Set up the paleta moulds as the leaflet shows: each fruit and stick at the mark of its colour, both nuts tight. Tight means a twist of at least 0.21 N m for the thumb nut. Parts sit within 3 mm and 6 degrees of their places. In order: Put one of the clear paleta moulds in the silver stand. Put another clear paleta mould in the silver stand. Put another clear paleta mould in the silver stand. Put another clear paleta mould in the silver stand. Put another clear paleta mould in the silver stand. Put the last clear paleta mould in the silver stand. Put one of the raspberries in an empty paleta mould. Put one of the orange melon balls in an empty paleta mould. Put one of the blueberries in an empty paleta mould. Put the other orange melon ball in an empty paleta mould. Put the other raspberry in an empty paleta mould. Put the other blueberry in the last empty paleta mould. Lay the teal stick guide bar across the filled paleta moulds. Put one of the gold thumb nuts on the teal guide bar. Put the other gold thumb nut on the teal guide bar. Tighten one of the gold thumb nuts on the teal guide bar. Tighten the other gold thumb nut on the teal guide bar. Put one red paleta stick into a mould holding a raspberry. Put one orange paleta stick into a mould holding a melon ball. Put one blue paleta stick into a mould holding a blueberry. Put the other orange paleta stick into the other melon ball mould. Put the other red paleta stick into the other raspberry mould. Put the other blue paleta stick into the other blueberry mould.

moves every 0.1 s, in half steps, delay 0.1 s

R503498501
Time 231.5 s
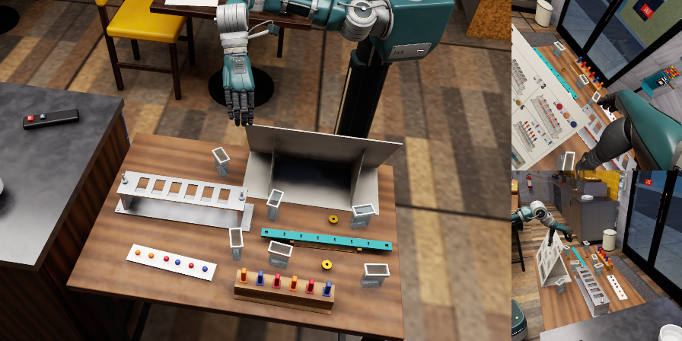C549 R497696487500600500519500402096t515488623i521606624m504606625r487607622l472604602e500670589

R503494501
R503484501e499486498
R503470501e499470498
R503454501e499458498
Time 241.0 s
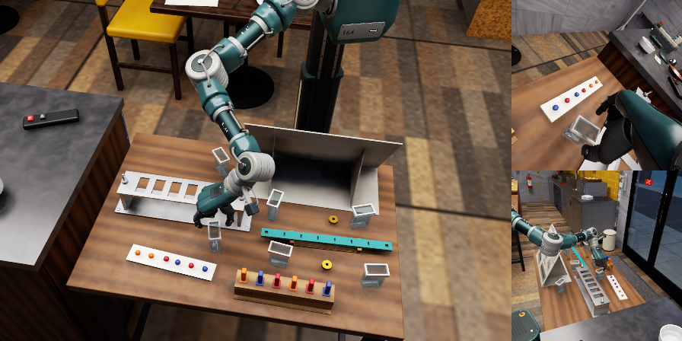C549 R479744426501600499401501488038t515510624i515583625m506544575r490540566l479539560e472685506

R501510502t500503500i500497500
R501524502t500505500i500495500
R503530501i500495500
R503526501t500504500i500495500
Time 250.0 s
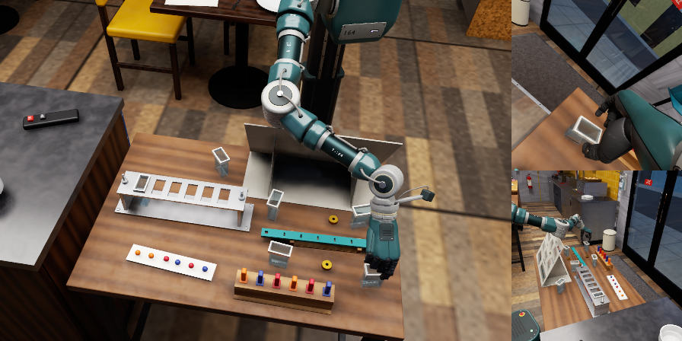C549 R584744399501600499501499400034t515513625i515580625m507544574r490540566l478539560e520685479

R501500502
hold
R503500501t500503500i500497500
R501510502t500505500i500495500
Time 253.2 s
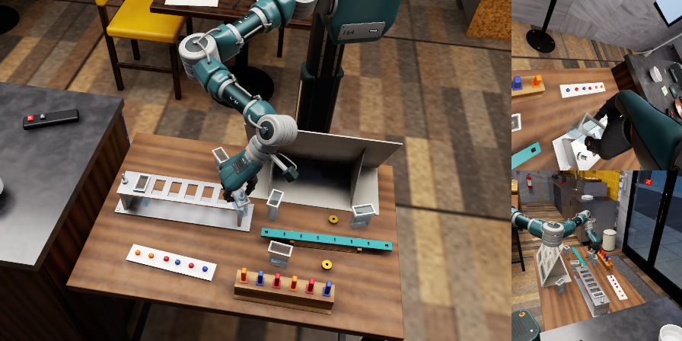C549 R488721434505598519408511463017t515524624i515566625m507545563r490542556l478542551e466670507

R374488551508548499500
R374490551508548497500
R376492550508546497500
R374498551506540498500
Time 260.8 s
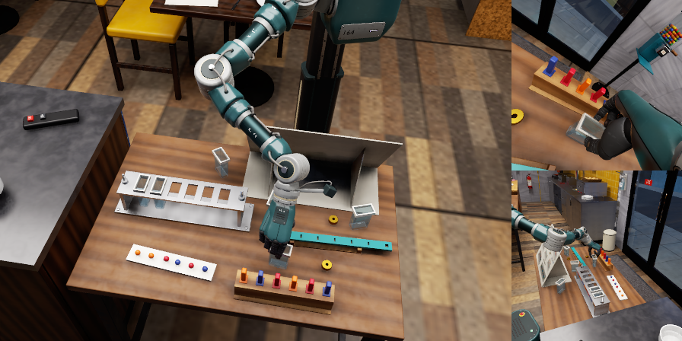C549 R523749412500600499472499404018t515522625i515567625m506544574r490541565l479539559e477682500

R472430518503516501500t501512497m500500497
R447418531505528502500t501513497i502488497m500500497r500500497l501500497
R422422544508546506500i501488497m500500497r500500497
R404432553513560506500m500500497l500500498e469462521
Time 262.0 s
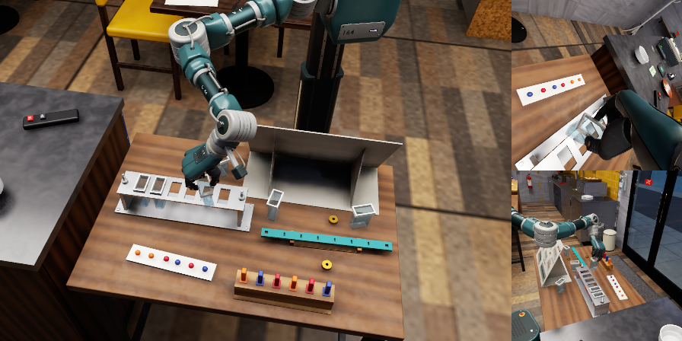C549 R469720441509598519403513481016t515524624i515567625m506544564r490541557l478541551e461666514

R392500561509548497500
R407514554506532498500
R437526537504518499500
R466530523
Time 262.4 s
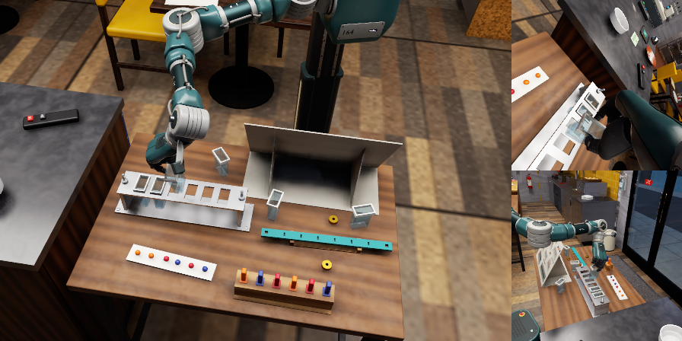C549 R448722452519596521402517512017t515524624i515567625m506545563r490542556l478542551e456663522

R491522510
hold
hold
hold
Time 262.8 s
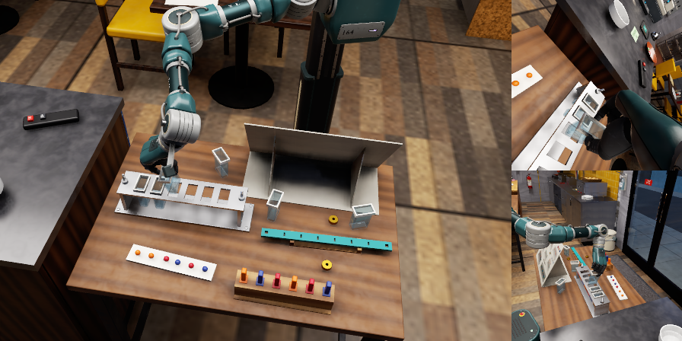C549 R446726453519596521402517514017t515524624i515567625m506545563r490542556l478542551e456663523

R501504502
R503508501
R503510503501500502500
R503506503500502506500
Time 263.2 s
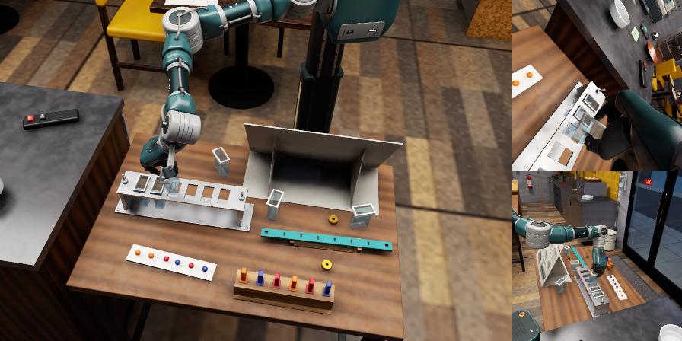C549 R445727453519596521402516514017t515524624i515567625m506545563r490542556l478542551e456664523

R513506502502500518500
R523508498503500527500
R524508496504500522500
R514506497500500513500
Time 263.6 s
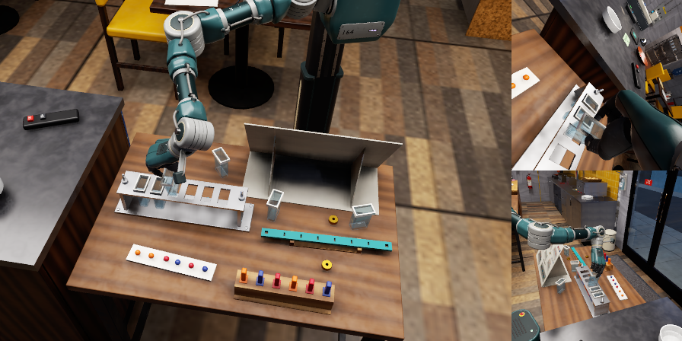C549 R448729453506597523401502515017t515524624i515567625m506545563r490542556l478542551e458666520

R506508506493500505500
R504514518486500503500
R503518520482500502500
R503520520482500502500
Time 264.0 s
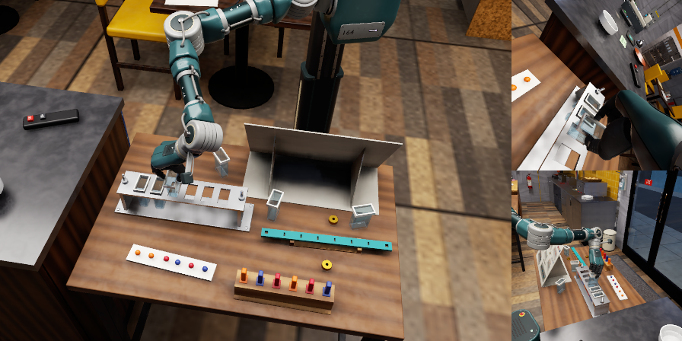C549 R449732454502599515401500514017t515524624i515567625m506545563r490542556l478542551e456665523

R504522518482500502500
R506524517482500502500
R503528514484500502500
R501532510490500501500
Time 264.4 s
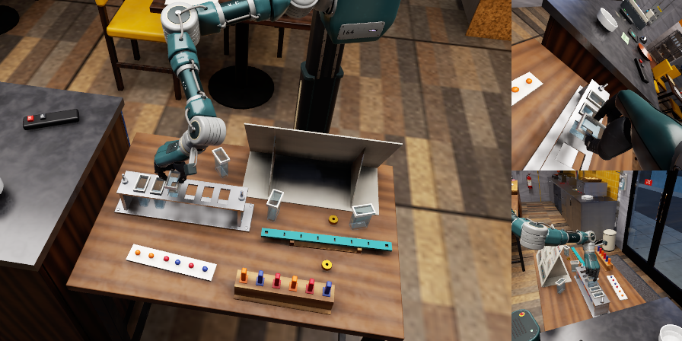C549 R449737457501600503401501514017t515524624i515567625m506545563r490542556l478542551e454663529

R502540506
R503542503
R503528501
Rt500511498r500501500
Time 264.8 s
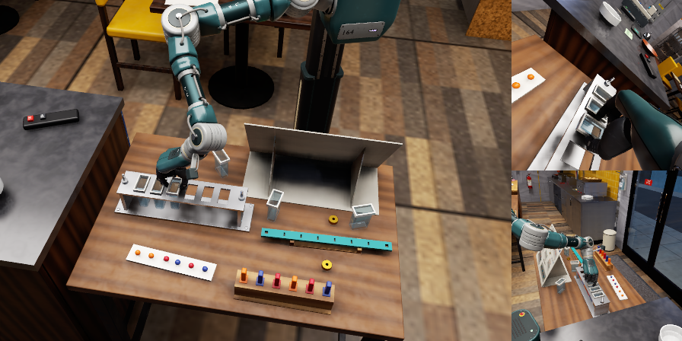C549 R449745457501600502401500514017t515524624i515567625m506545563r490542556l478542551e454665528

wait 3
Rt500509498i502491498
Rt500503499i501497499
R505498502t500499500i500501500
R507492502t500499500
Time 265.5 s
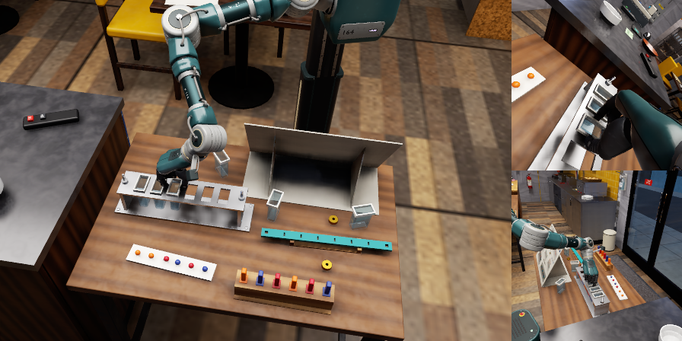C549 R449745457501600501401500514018t515523624i515567625m506545563r490543556l478542551e454665527

R507470502t500498500i500501500
R503448501t500497500i500501500
R499438503t500496500i500504500
R497444503t500498500i500505500m500499504r500498503l500499503
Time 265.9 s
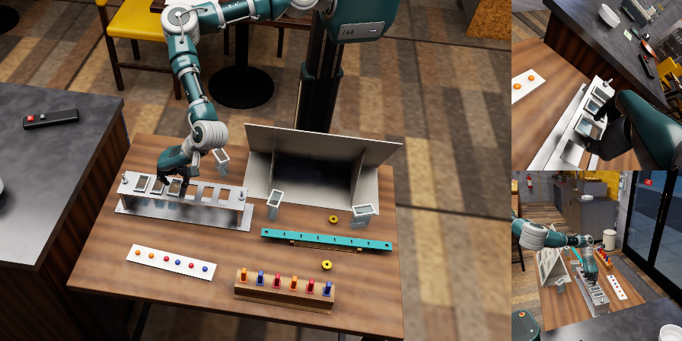C549 R450738457501600501401500514021t515521624i515570626m506545563r490543556l478542551e453662529

R499466504m500499506r500497504
R499486503i500501500m500500506r500498506l501498506
Rm500500506l500499504
Rm500500505l500500503
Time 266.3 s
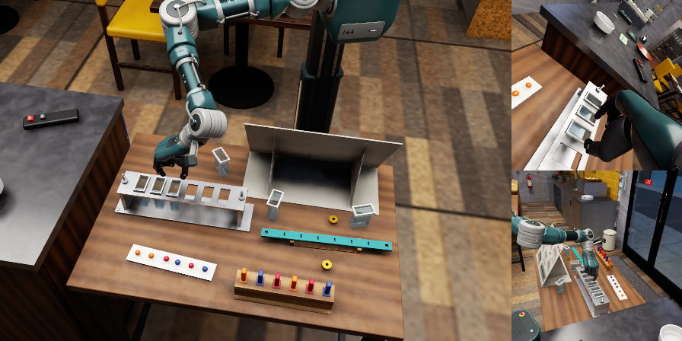C549 R449733457501600501401500514024t515519624i515574626m506544568r490540560l478540554e453661530

Rm500500504r500500502l500500502
R503488503r500500502e500486500
R501474504r500500502e500470500
R501456502r500500502l501500501e500456500
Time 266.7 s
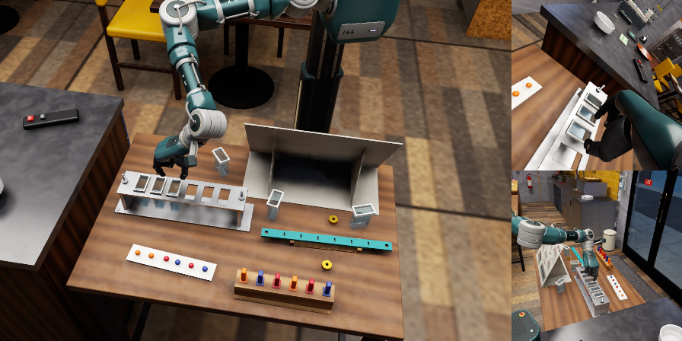C549 R449732457501600501401500514025t515519624i515574626m506544574r490540564l478540558e453660530

R501448504e500450500
R503438503e498446501
R503442503l500499501e499452503
R503452501e500460500
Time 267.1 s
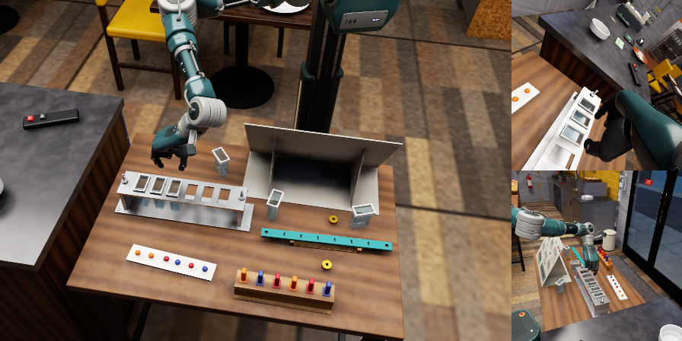C549 R449722457501600501401500514025t515519624i515574626m506544574r490540566l479540559e453650530

R501460502e500462500
R501462502e500462500
R503470503e501464497
Re501478497
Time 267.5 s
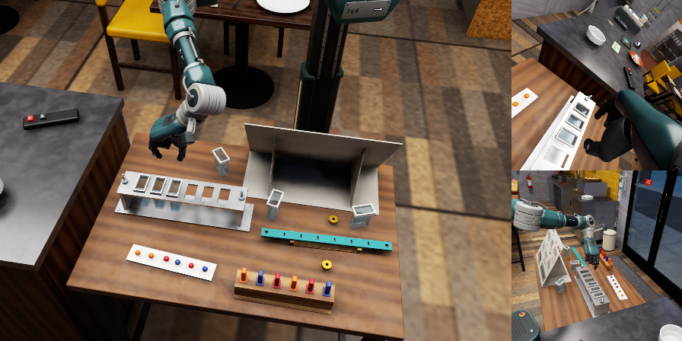C549 R449712457501600501401500514025t515519624i515574626m506544574r490540566l479539560e453640530

hold
hold
hold
hold
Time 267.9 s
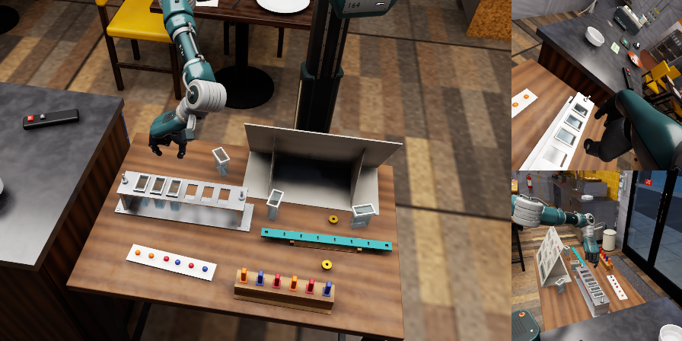C549 R449712457501600501401500514025t515519624i515574626m506544574r490540566l479539560e453639530

B501502500
B505512500
B511526499
B516540499
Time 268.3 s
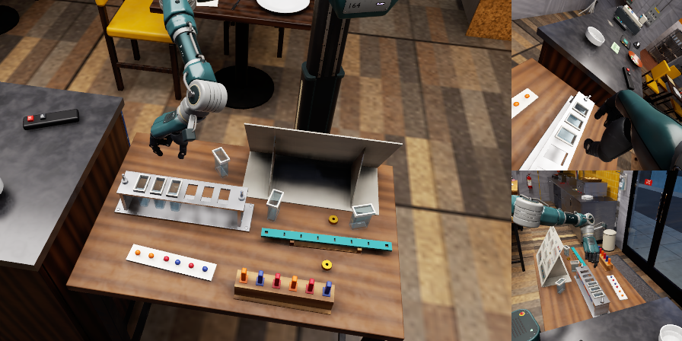C549 R452712456501600501401501515025t515519624i515574626m506544574r490540566l479539560e457639529

B519546499
B517543500
B513531499
R489504504 B506514500
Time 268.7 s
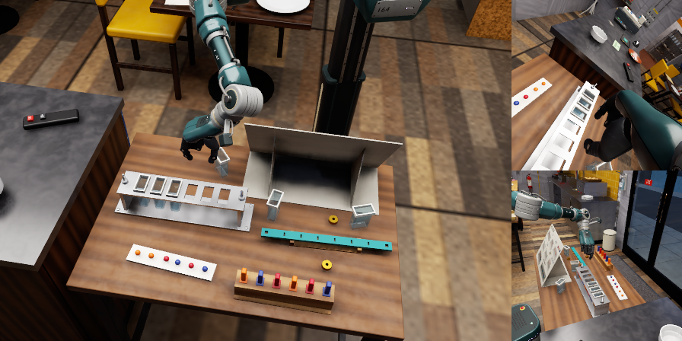C549 R473711452500600501401500514025t515519624i515574626m506544574r490540566l479539560e475639526

hold
hold
hold
hold
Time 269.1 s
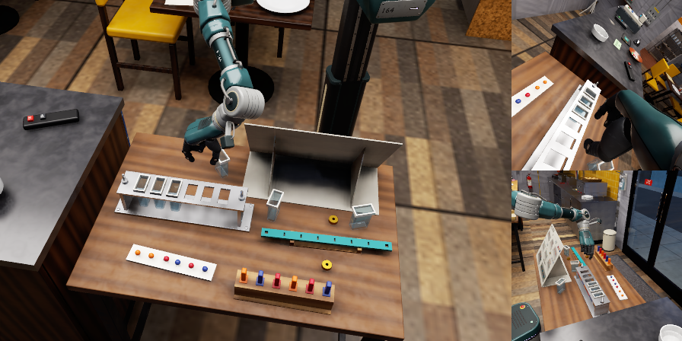C549 R470712453501600501401501515025t515519624i515574626m506544574r490540566l479539560e476639526

hold
hold
hold
hold
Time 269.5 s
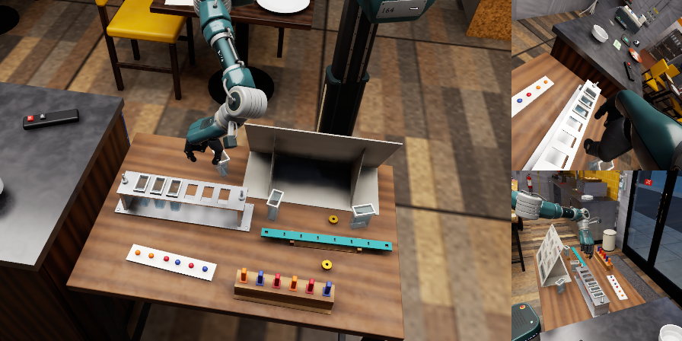C549 R472711452501600501401500515025t515519624i515574626m506544574r490540566l479539560e476639525

hold
hold
R520496502t500495500i500505500
R539498503500502500500t500494500i500506500
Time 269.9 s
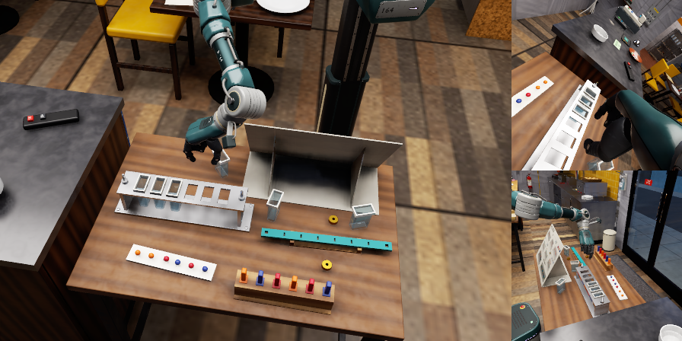C549 R472711452501600501401500515025t515519624i515574626m506544574r490540566l479539560e476639525

R566516502498506501500
R586538504498510501500
R605558503498512501500i500501500
R614570504500516500500
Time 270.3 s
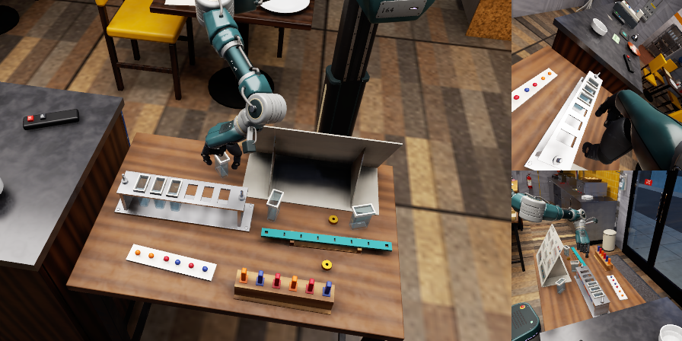C549 R488718452500600500402500521033t515514624i515580626m506544574r490540566l479539560e479645519

R618576505498516501500
R614578504498516501500
R603576504498514501500e552562448
R589574505500512500500e552554454
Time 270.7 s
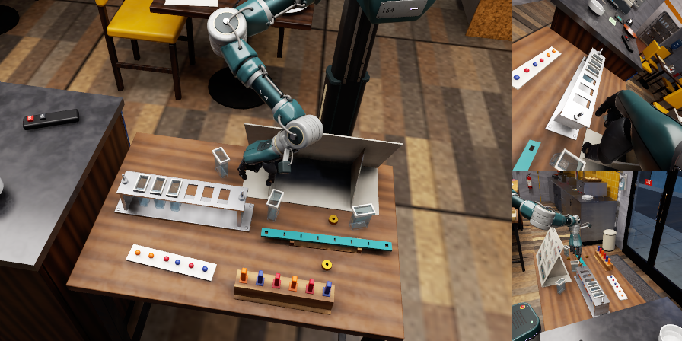C549 R511734453500600499405500531034t515513624i515580626m506544574r490540566l479539560e489659507

R563560503
R537546504500504500500
R516524503
hold
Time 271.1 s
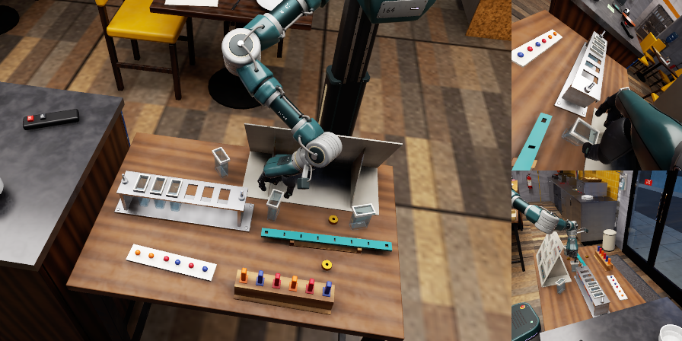C549 R520744453500600499406500535034t515513624i515580626m506544574r490540566l479539560e495666503

hold
hold
R503510501t500505500i500495500
R503524501
R501530504t500505500i500495500
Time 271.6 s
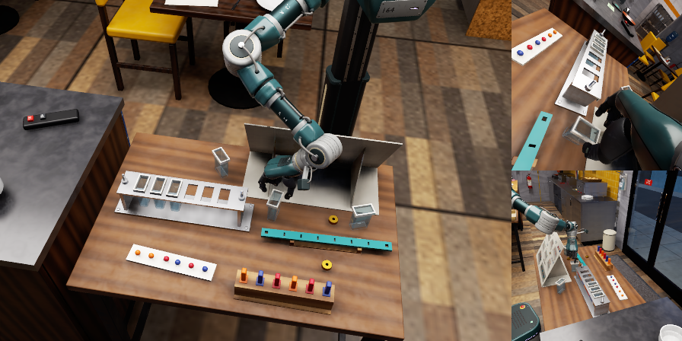C549 R520745453500600499406500535032t515514624i515579626m506544574r490540566l479539560e495666503

R501524502t500504500i500494500
R501514504t500504500i500494500
Ri500494500
Rt500504500i500494500
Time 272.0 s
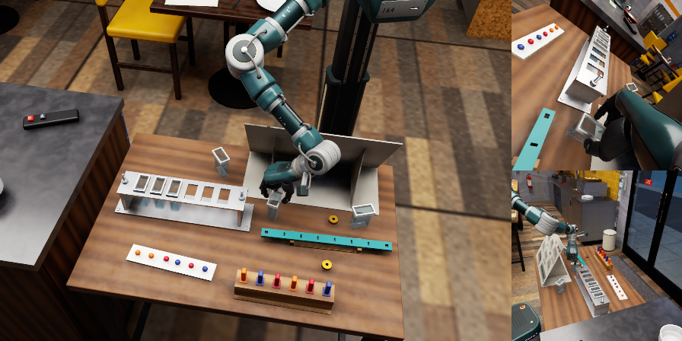C549 R520750453500600499406500535022t515521624i515571626m507544574r490540566l479539560e497669502

Rt500504500i500494500
Rt500504500i500496500
R501494502i501495498
R501476502t500507498i501491497m500500498r500500498l500501498
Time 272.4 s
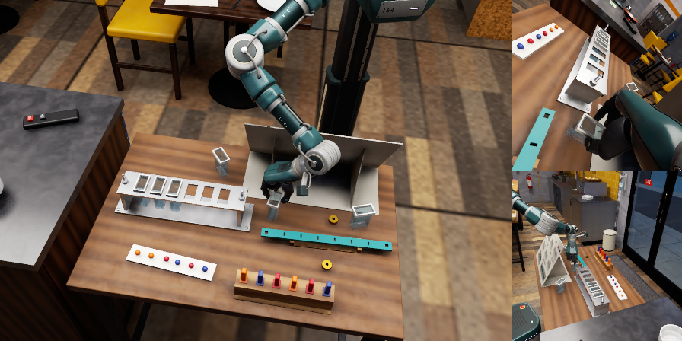C549 R520750453500600499406500535018t515522625i515568626m507544574r490540566l479539560e497668503

R499450503499498498500t501511497i502488496m500500497r500500497l501500497
R492416501501496496500t501512497m500500497l501501497
R479394501504494494500m500500497r500500497l501501497
R458384500507492491500t501512498m500500497r500500497
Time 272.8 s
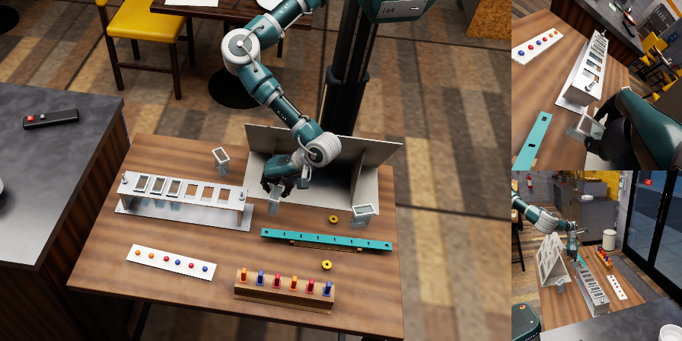C549 R519738453502600499406502533017t515523624i516566625m507544571r490540563l479540557e491661505

R434388500511490490500m500500497r500500497l500500498
R404406498511488488500m500500497r500500497l500500498
R385432498511486488500
R370462497511486488500i501489498m500500497r500501497l500501498
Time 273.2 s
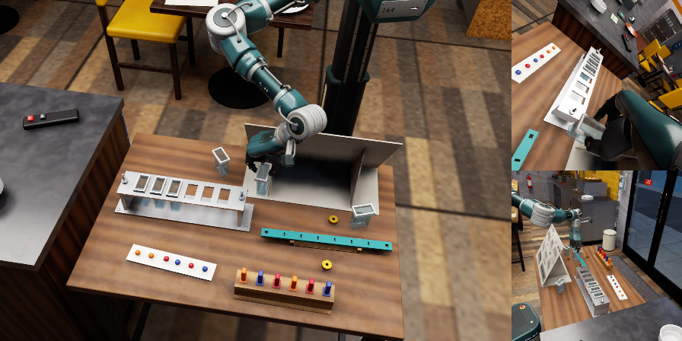C549 R507719453508599506404506527017t515523624i516566625m507544567r490540560l479540554e484652511

R365482497511488488500
R363500497511488490500m500500497l500501498
R366512498511486490500m500501498r499501499
R379528498508488493500e500498500
